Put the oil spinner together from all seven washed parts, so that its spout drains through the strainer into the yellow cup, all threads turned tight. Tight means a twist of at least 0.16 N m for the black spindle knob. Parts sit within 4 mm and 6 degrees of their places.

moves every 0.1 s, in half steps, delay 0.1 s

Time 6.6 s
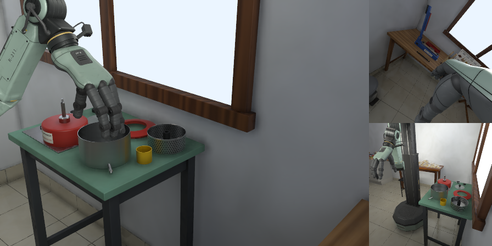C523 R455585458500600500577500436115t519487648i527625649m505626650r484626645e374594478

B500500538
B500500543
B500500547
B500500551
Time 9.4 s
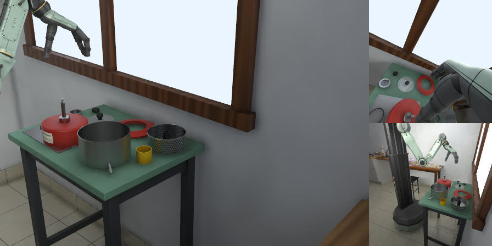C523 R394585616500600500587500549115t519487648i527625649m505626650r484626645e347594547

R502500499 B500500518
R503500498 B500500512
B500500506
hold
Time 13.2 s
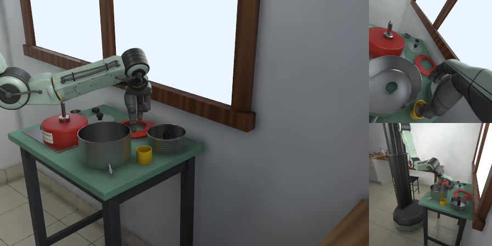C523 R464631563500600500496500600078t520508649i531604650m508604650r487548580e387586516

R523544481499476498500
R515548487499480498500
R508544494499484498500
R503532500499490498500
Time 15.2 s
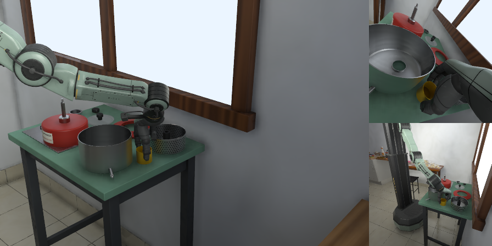C523 R470655558500600500472500596056t520517649i530592650m508591650r487548580e404570517

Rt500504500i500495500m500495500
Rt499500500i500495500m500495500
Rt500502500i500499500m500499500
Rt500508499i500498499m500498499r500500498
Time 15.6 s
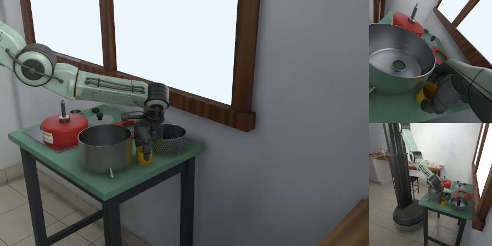C523 R470654558500600500472500596049t519518649i531586650m508586650r487548580e404570517

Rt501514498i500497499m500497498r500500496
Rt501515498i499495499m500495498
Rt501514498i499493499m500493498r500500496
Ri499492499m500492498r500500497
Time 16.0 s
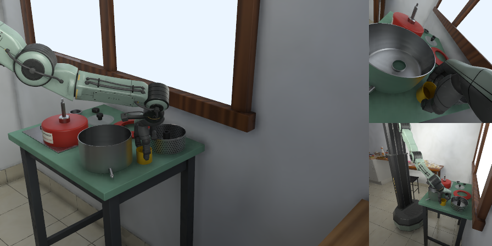C523 R470655558500600500472500596047t520522649i531587650m508587650r487549576e403570517

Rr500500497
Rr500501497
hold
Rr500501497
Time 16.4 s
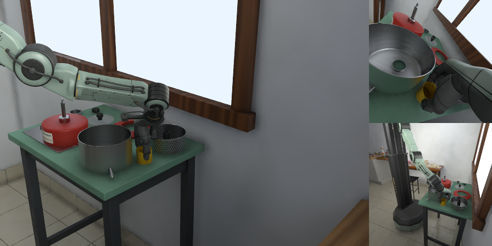C523 R470655558500600500472500596046t520521649i531587650m508586650r487549572e403570517

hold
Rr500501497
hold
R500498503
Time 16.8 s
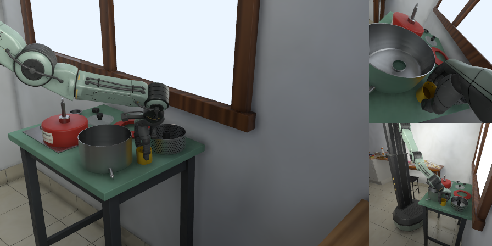C523 R470655558500600500472500596046t520521649i531587650m508586650r487550569e403570517

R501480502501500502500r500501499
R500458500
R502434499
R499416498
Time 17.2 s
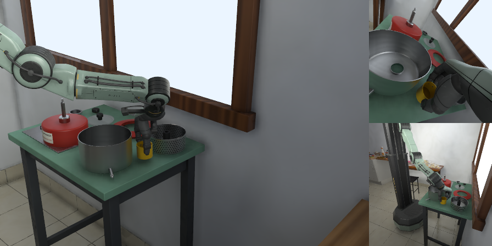C523 R471648558500600500472500596046t520521649i531587650m508586650r486551568e402572516

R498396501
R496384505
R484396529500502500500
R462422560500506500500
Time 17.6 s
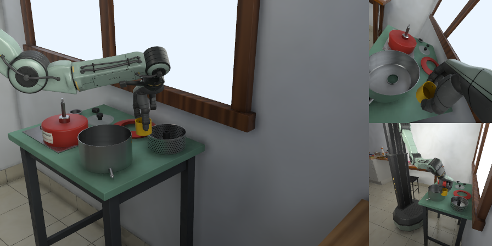C523 R470625559501600500472500596046t520521649i531587650m508586650r486551568e399575516

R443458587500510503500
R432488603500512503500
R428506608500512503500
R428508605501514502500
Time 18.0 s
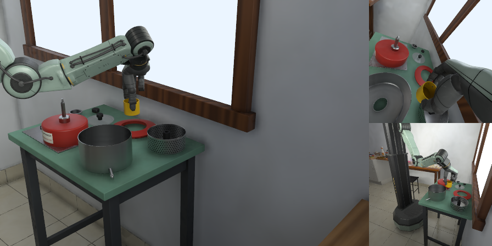C523 R457617578500600500479500598046t520521649i531587650m508586650r486551568e391581523

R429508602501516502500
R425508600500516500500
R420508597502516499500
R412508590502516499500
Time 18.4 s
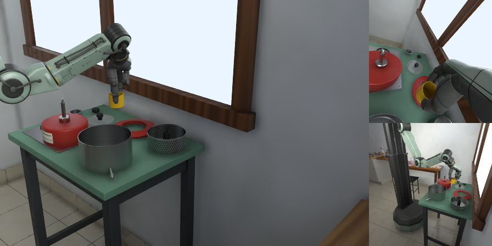C523 R442619598500600499490501599046t520521649i531587650m508586650r486551568e378588531

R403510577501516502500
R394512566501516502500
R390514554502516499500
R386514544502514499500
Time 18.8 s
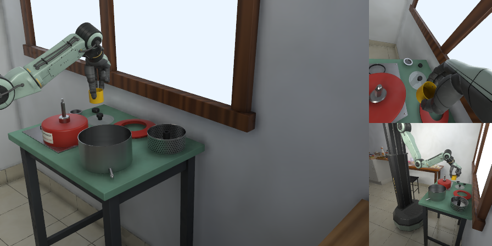C523 R418622616500600499504501600046t520521649i531587650m508586650r486551568e363595534

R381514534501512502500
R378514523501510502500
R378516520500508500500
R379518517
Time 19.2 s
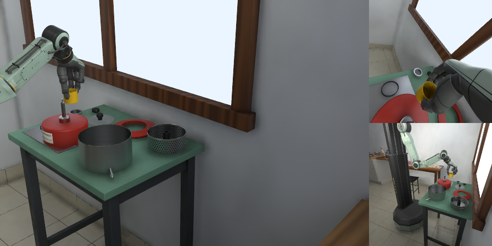C523 R391625622500600500513500599046t520521649i531587650m508586650r486551568e347601529

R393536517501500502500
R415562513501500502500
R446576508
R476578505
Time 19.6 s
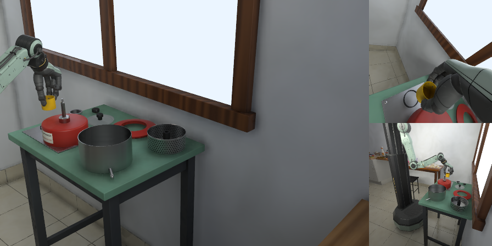C523 R369635625500600499515500599046t520521649i531587650m508586650r486551568e335604521

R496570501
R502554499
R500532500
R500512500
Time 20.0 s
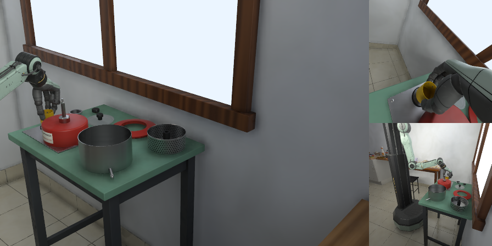C523 R368648625500600499514501599046t520521649i531587650m508586650r486551568e333605517

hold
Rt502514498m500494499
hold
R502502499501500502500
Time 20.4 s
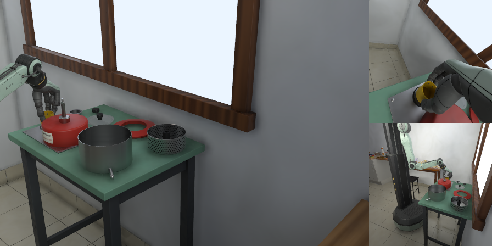C523 R368649625500600500514500599046t520521649i531587650m508586650r486551568e333605517

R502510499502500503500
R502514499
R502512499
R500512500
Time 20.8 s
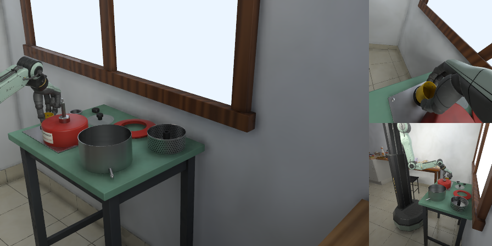C523 R368651625498600501514499599046t521521649i531587650m508586650r486551568e333605517

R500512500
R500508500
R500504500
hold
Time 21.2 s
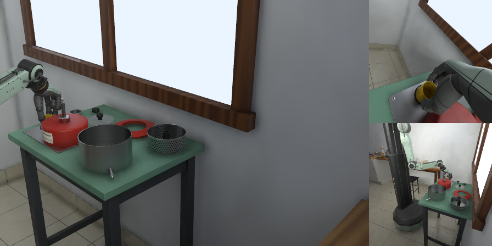C523 R368653625498600501514499599046t521521649i531587650m508586650r486551568e333605516

hold
Rt501513498
R500498500t500506499i500497499m500497499
Rt500499500i500501500m500500501
R500498500m500501500
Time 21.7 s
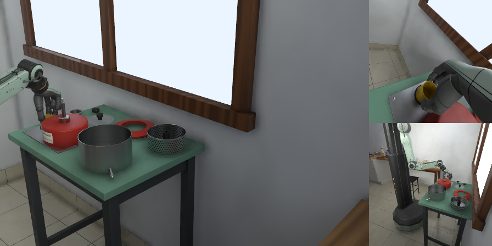C523 R368653625499600501514499599047t520521649i531587650m508586650r486551568e333605516

R500496500i500501500m500501500
Rt500499500i500501500m500501499
R500494500i500502500m500502500
R500478500t500495500i500506500m500506500r500499501
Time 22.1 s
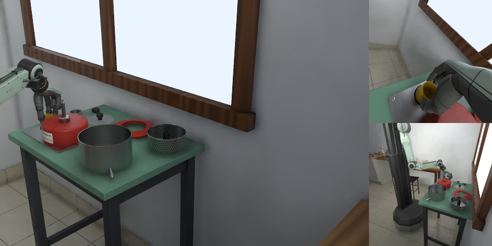C523 R368653625499600501514499599051t520519649i531589650m508588650r486551568e333605516

R504462505t500493500i500509500m500510500r500498506
R517456527t499491500i500511500m500512500r500497508
R532460553t499490500i500511500m500512500r500498508
R545482578500500500500t499494500r500499506
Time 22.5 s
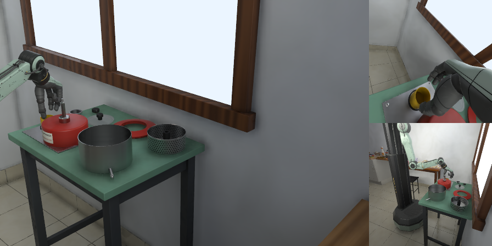C523 R370645629499600501514499599069t520511649i531599650m508599650r487549574e334605520

R553502592t500498500r500500504
R553508592502500499500
R549508583503500498500
R541512569
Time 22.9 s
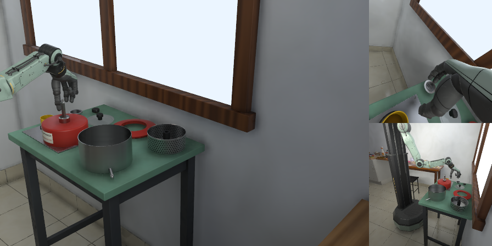C523 R381645649499600501514499599078t520507649i531605650m508605650r487548579e344599538

R533518555
R522526536
R510530517503500498500
R504520505
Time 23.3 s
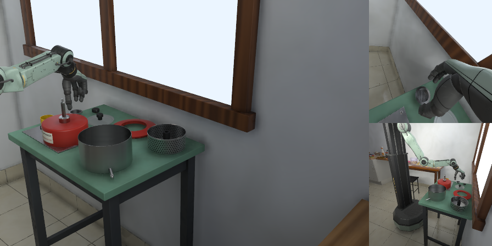C523 R387649659499600501514499599078t520508649i531605650m508605650r487548579e350592550

hold
hold
hold
hold
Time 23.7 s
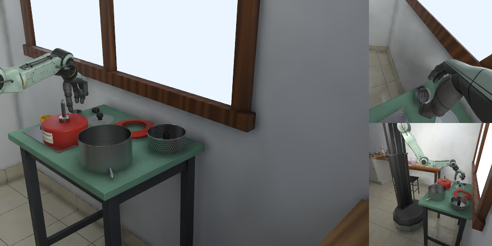C523 R387651660500600502514498599078t520508649i531605650m508605650r487548579e350592550

hold
R499500498
hold
hold
hold
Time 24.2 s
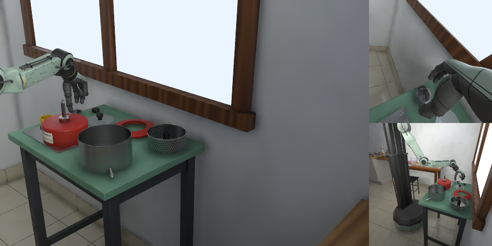C523 R387651660500600503514497599078t520508649i531605650m508605650r487548579e350592550

R500510500t500504500i500497500m500496500
R499518498t500505500i500496500m500495500
R499522498t500505500i500496500m500495500
R500520500t500504500i500495500m500495500
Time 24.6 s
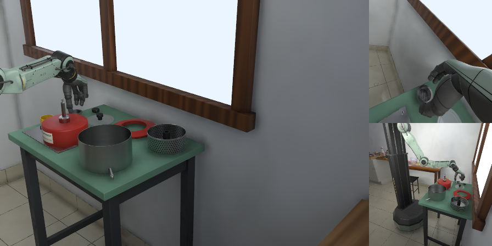C523 R387653659500600502514498599073t520510649i531602650m508602650r487548579e350592550

R500518500t500504500i500495500m500495500
R501516502t500504500i500495500m500494500
R500512500t500504500i500495500m500494500
R500506500t500504500i500495500m500494500
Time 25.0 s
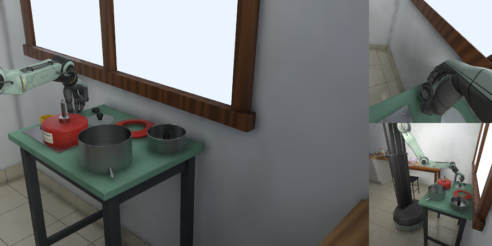C523 R387658660500600502514498599061t520516649i531596650m508595650r487548579e350592551

R500502500t500504500i500495500m500494500
Rt500504500i500494500m500494500
Rt500499500i500494500m500499500
Ri500494500m500500499
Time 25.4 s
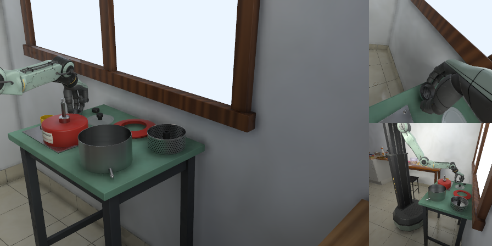C523 R387658660500600503514497599053t520518649i531590650m508590651r487548579e350592551

Rt500504500i500499500m500497499
Rt500508499m500496499r500501497
Ri499500499r500500496
Rt500508499i499497499m500496499
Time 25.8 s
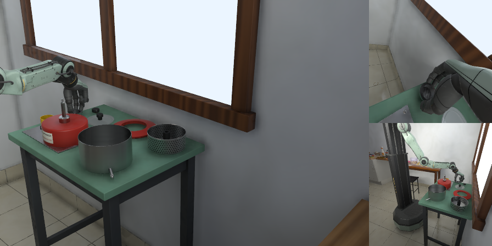C523 R387658660500600503514498599052t520518649i531589650m508589650r487549578e350592551

Rt500506499r500500497
Rr500500497
Rr500501497
R500492500e498492501
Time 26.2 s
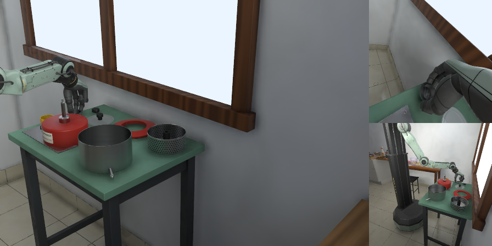C523 R387658660500600503514498599052t520518648i531589650m508589650r487549574e350592551

R500480500e498478501
R500464500e498464501
R500452500r500501499e500458500
R500444500e499458498
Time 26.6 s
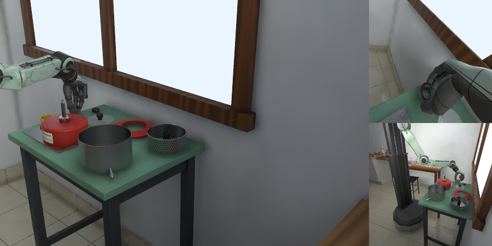C523 R387652660500600503514497599052t520518648i531589650m508589650r487550572e350588551

R500450500e500460500
R499460498e500460500
R499464498e500458500
R500460500e501456502
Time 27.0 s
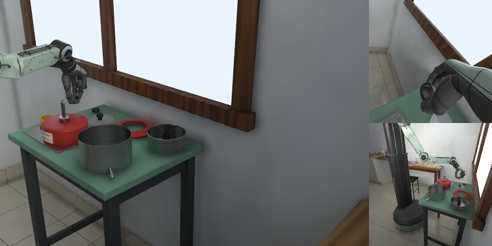C523 R387642660500600503514497599052t520518648i531589650m508589650r486550571e350578550

R502456499e501458502
R502458499e500458500
R500460500e498458501
R500464500e500458503
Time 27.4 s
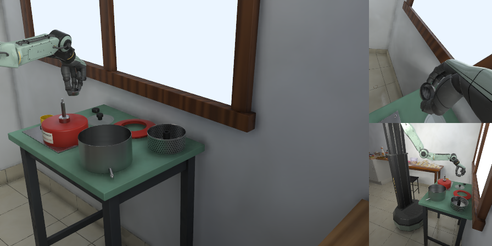C523 R387632659500600503514497599052t520518648i531589650m508589650r486550571e350569550

R500476500e500462503
R500490500
hold
hold
